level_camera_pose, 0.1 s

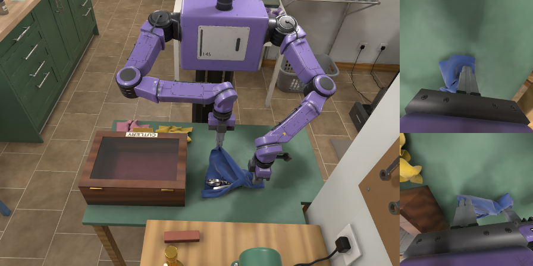R 107 821 714, 0 98 -17, 100 0 0, 2. L 252 901 591, 0 100 0, 0 0 -100, 0. Base. Camera 931, 3 73 68, 100 -4 0
R527705428500598483600500500002 L563725398500600500500500400000 B500500500

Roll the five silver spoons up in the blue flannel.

R527705428500598483600500500000 L563726398
